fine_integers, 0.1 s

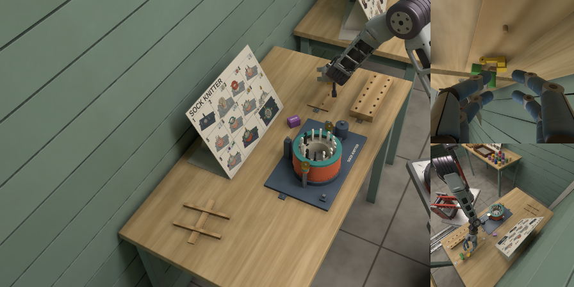R 574 -562 78, -10 -75 -65, 99 -14 1, 29, tips 18 -23 146, 18 22 147, -18 23 146, -18 -23 146. Camera 1029 940 1335, 2 -69 -72, -99 8 -10
57406,-56230,7789,18445,16001,-8424,2933,1796,-2294,14616,1842,2238,14658,-1842,2288,14621,-1842,-2276,14615

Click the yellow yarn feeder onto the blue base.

57250,-57168,7201,18276,16016,-8538,2929,1800,-2308,14618,1842,2271,14666,-1842,2318,14629,-1842,-2305,14623
